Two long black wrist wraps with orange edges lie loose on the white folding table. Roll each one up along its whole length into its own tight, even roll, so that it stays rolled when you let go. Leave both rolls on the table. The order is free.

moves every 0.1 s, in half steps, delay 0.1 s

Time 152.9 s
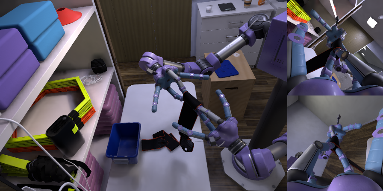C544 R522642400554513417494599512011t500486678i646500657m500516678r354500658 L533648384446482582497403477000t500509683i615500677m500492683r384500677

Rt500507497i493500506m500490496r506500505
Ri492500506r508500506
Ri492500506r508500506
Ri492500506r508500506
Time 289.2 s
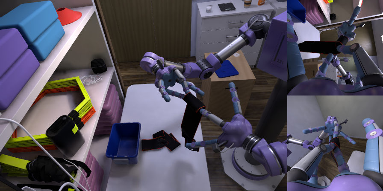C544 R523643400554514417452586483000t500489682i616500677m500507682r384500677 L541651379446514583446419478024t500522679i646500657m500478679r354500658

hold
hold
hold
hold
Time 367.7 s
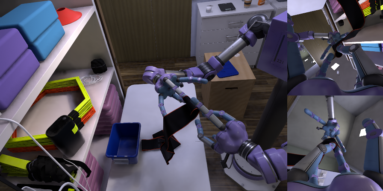C544 R523647400554489416472404495000t500489682i616500677m501507682r385500677 L536652375445514583424533444021t500520679i646500658m500480679r354500658

hold
hold
hold
hold
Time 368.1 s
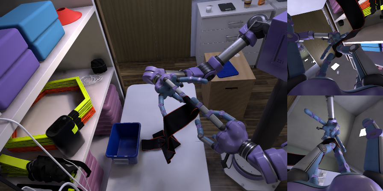C544 R523647400554489416472404495000t500489682i616500677m501507682r385500677 L536652375445514583424533444021t500520679i646500658m500480679r354500658

hold
hold
hold
hold
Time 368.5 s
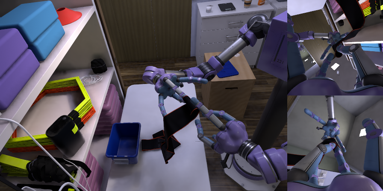C544 R523647400554489416472404495000t500489682i616500677m501507682r385500677 L536652375445514583424533444021t500520679i646500658m500480679r354500658

hold
hold
hold
hold
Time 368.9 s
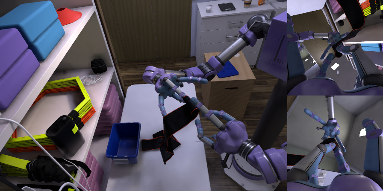C544 R523647400554489416472404495000t500489682i616500677m501507682r385500677 L536652375445514583424533444021t500520679i646500658m500480679r354500658

hold
hold
hold
hold
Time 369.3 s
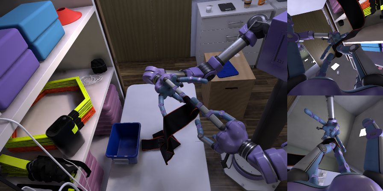C544 R523647400554489416472404495000t500489682i616500677m501507682r385500677 L536652375445514583424533444021t500520679i646500658m500480679r354500658

hold
hold
hold
hold
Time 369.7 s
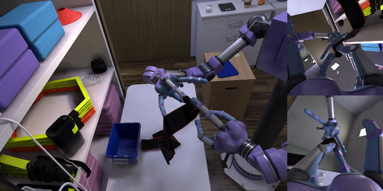C544 R523647400554489416472404495000t500489682i616500677m501507682r385500677 L536652375445514583424533444021t500520679i646500658m500480679r354500658

hold
hold
hold
hold
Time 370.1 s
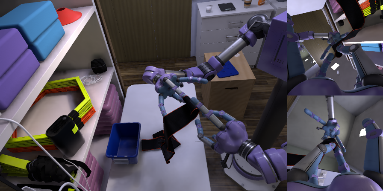C544 R523647400554489416472404495000t500489682i616500677m501507682r385500677 L536652375445514583424533444021t500520679i646500658m500480679r354500658

hold
hold
hold
hold
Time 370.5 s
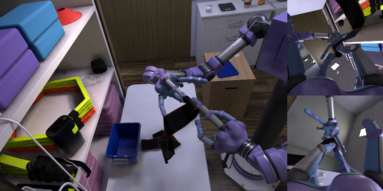C544 R523647400554489416472404495000t500489682i616500677m501507682r385500677 L536652375445514583424533444021t500520679i646500658m500480679r354500658

hold
hold
hold
hold
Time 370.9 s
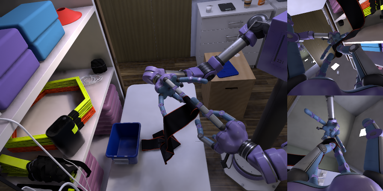C544 R523647400554489416472404495000t500489682i616500677m501507682r385500677 L536652375445514583424533444021t500520679i646500658m500480679r354500658

hold
hold
hold
hold
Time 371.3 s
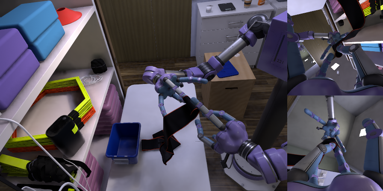C544 R523647400554489416472404495000t500489682i616500677m501507682r385500677 L536652375445514583424533444021t500520679i646500658m500480679r354500658

hold
hold
hold
hold
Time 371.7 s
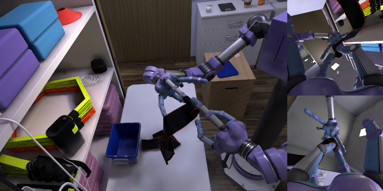C544 R523647400554489416472404495000t500489682i616500677m501507682r385500677 L536652375445514583424533444021t500520679i646500658m500480679r354500658

hold
hold
hold
hold
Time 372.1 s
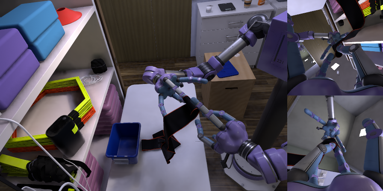C544 R523647400554489416472404495000t500489682i616500677m501507682r385500677 L536652375445514583424533444021t500520679i646500658m500480679r354500658

hold
hold
hold
hold
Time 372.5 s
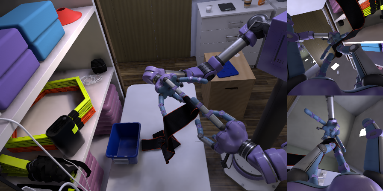C544 R523647400554489416472404495000t500489682i616500677m501507682r385500677 L536652375445514583424533444021t500520679i646500658m500480679r354500658

hold
hold
hold
hold
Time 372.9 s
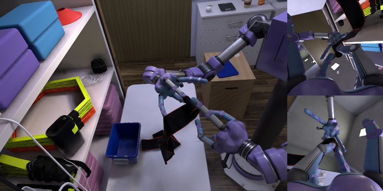C544 R523647400554489416472404495000t500489682i616500677m501507682r385500677 L536652375445514583424533444021t500520679i646500658m500480679r354500658

hold
hold
hold
hold
hold
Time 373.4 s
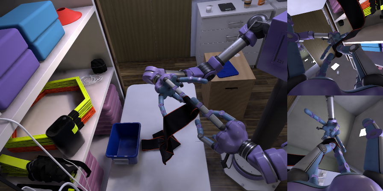C544 R523647400554489416472404495000t500489682i616500677m501507682r385500677 L536652375445514583424533444021t500520679i646500658m500480679r354500658

hold
hold
hold
hold
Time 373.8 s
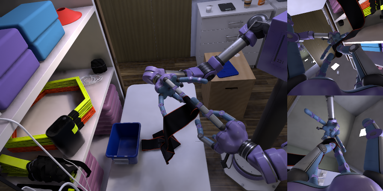C544 R523647400554489416472404495000t500489682i616500677m501507682r385500677 L536652375445514583424533444021t500520679i646500658m500480679r354500658

hold
hold
hold
hold
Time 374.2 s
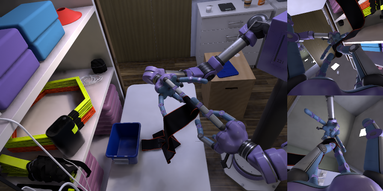C544 R523647400554489416472404495000t500489682i616500677m501507682r385500677 L536652375445514583424533444021t500520679i646500658m500480679r354500658

hold
hold
hold
hold
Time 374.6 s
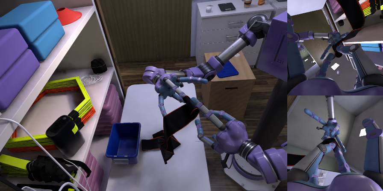C544 R523647400554489416472404495000t500489682i616500677m501507682r385500677 L536652375445514583424533444021t500520679i646500658m500480679r354500658

hold
hold
hold
hold
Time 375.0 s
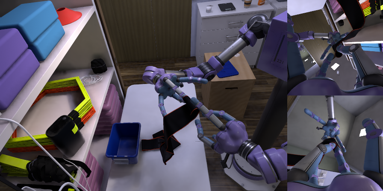C544 R523647400554489416472404495000t500489682i616500677m501507682r385500677 L536652375445514583424533444021t500520679i646500658m500480679r354500658

hold
hold
hold
hold
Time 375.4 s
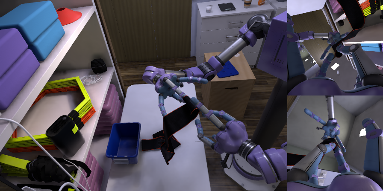C544 R523647400554489416472404495000t500489682i616500677m501507682r385500677 L536652375445514583424533444021t500520679i646500658m500480679r354500658

hold
hold
hold
hold
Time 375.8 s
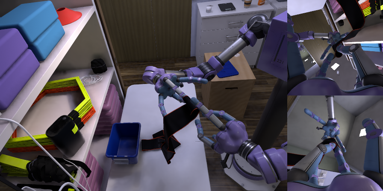C544 R523647400554489416472404495000t500489682i616500677m501507682r385500677 L536652375445514583424533444021t500520679i646500658m500480679r354500658

hold
hold
hold
hold
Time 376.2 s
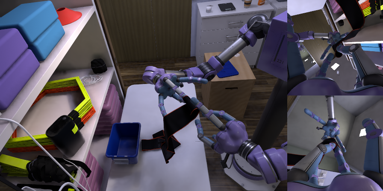C544 R523647400554489416472404495000t500489682i616500677m501507682r385500677 L536652375445514583424533444021t500520679i646500658m500480679r354500658

hold
hold
hold
hold
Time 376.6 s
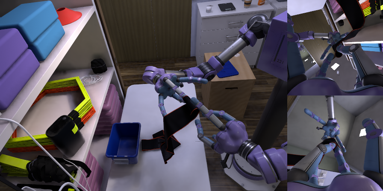C544 R523647400554489416472404495000t500489682i616500677m501507682r385500677 L536652375445514583424533444021t500520679i646500658m500480679r354500658

hold
hold
hold
hold
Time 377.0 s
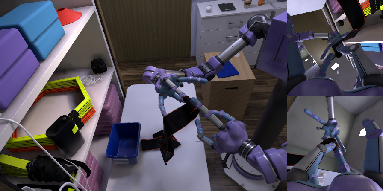C544 R523647400554489416472404495000t500489682i616500677m501507682r385500677 L536652375445514583424533444021t500520679i646500658m500480679r354500658

hold
hold
hold
hold
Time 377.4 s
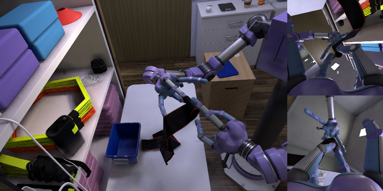C544 R523647400554489416472404495000t500489682i616500677m501507682r385500677 L536652375445514583424533444021t500520679i646500658m500480679r354500658

hold
hold
hold
hold
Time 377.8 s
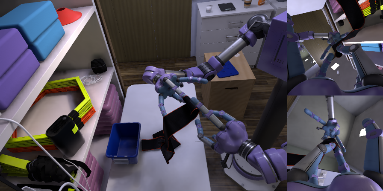C544 R523647400554489416472404495000t500489682i616500677m501507682r385500677 L536652375445514583424533444021t500520679i646500658m500480679r354500658

hold
hold
hold
hold
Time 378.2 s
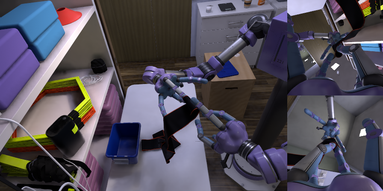C544 R523647400554489416472404495000t500489682i616500677m501507682r385500677 L536652375445514583424533444021t500520679i646500658m500480679r354500658

hold
hold
hold
hold
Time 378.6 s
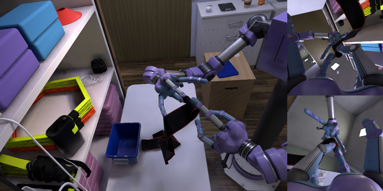C544 R523647400554489416472404495000t500489682i616500677m501507682r385500677 L536652375445514583424533444021t500520679i646500658m500480679r354500658

hold
hold
hold
hold
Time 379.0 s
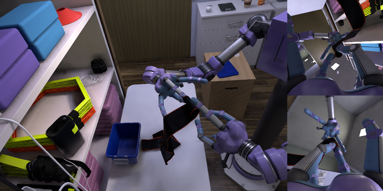C544 R523647400554489416472404495000t500489682i616500677m501507682r385500677 L536652375445514583424533444021t500520679i646500658m500480679r354500658

hold
hold
hold
hold
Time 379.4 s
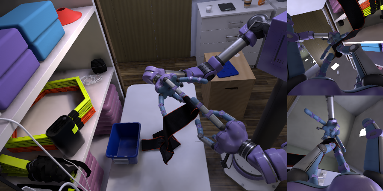C544 R523647400554489416472404495000t500489682i616500677m501507682r385500677 L536652375445514583424533444021t500520679i646500658m500480679r354500658

hold
hold
hold
hold
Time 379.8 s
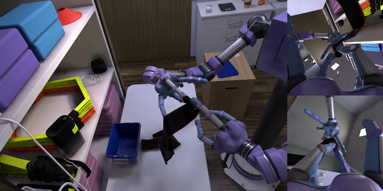C544 R523647400554489416472404495000t500489682i616500677m501507682r385500677 L536652375445514583424533444021t500520679i646500658m500480679r354500658

hold
hold
hold
hold
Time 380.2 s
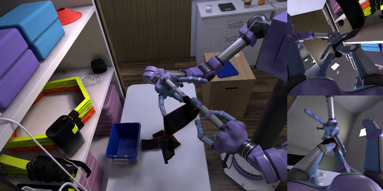C544 R523647400554489416472404495000t500489682i616500677m501507682r385500677 L536652375445514583424533444021t500520679i646500658m500480679r354500658

hold
hold
hold
hold
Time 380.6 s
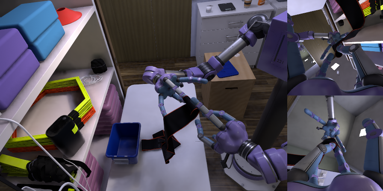C544 R523647400554489416472404495000t500489682i616500677m501507682r385500677 L536652375445514583424533444021t500520679i646500658m500480679r354500658

hold
hold
hold
hold
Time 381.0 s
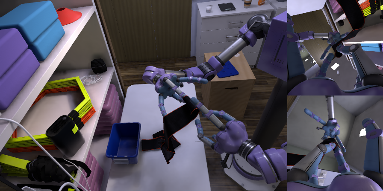C544 R523647400554489416472404495000t500489682i616500677m501507682r385500677 L536652375445514583424533444021t500520679i646500658m500480679r354500658

hold
hold
hold
hold
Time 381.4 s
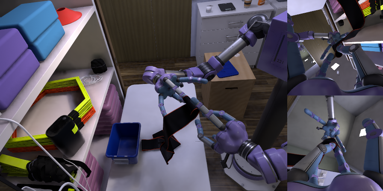C544 R523647400554489416472404495000t500489682i616500677m501507682r385500677 L536652375445514583424533444021t500520679i646500658m500480679r354500658

hold
hold
hold
hold
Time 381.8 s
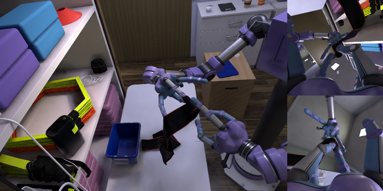C544 R523647400554489416472404495000t500489682i616500677m501507682r385500677 L536652375445514583424533444021t500520679i646500658m500480679r354500658

hold
hold
hold
hold
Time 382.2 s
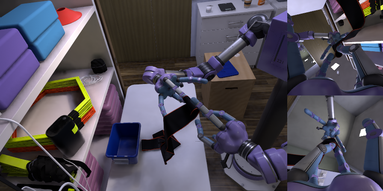C544 R523647400554489416472404495000t500489682i616500677m501507682r385500677 L536652375445514583424533444021t500520679i646500658m500480679r354500658

hold
hold
hold
hold
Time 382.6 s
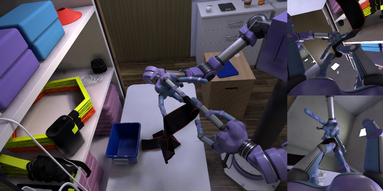C544 R523647400554489416472404495000t500489682i616500677m501507682r385500677 L536652375445514583424533444021t500520679i646500658m500480679r354500658

hold
hold
hold
hold
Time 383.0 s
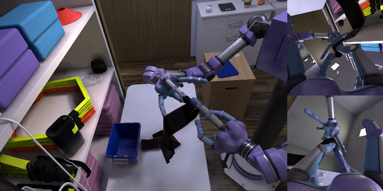C544 R523647400554489416472404495000t500489682i616500677m501507682r385500677 L536652375445514583424533444021t500520679i646500658m500480679r354500658

hold
hold
hold
hold
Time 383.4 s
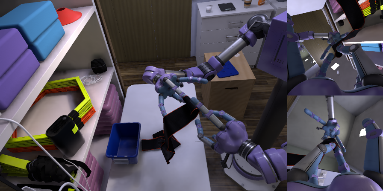C544 R523647400554489416472404495000t500489682i616500677m501507682r385500677 L536652375445514583424533444021t500520679i646500658m500480679r354500658

hold
hold
hold
hold
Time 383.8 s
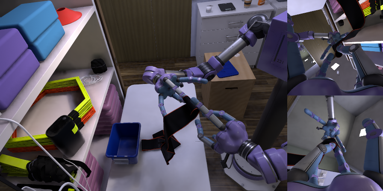C544 R523647400554489416472404495000t500489682i616500677m501507682r385500677 L536652375445514583424533444021t500520679i646500658m500480679r354500658

R500500500504498496500 L502500496
R502498502509498487500 L505500492
R502498502516498479500 L507500489
R502498502522498474500 L507500491
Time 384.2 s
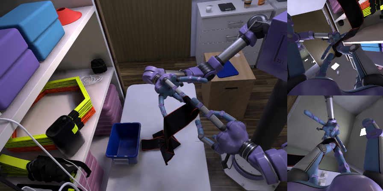C544 R523647400554489417468406491000t500489682i616500677m501507682r385500677 L536652374445514583424533444021t500520679i646500658m500480679r354500658

R500498502526496470500 L504500494
R502498502528496468500
R502496502530496468500
R502496502530496468500
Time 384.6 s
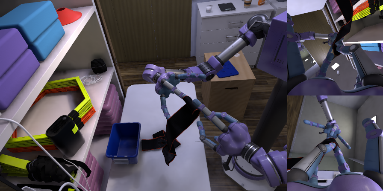C544 R523647400554493416449418474000t500489682i616500677m501507682r385500677 L537652372445514583424533444021t500520679i646500658m500480679r354500658

R500496502532498467500
R500496502532500469500
R502494502532500469500
R502494500530500470500
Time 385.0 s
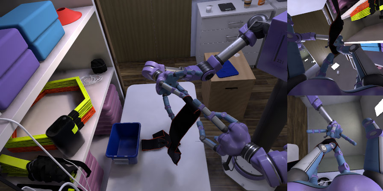C544 R524646401554498416434438459000t500489682i616500677m501507682r385500677 L537652372445514583424533444021t500520679i646500658m500480679r354500658

R500496500528500472500
R500496500526500474500
R502496500526502474500
R502498500524502476500
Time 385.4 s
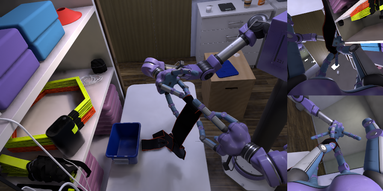C544 R524645401554505416422467447000t500489682i616500677m500507682r385500677 L537652372445514583424533444021t500520679i646500658m500480679r354500658

R500496500520502476500
R500496500518502478500
R500498500517502481500
R500498500515502481500
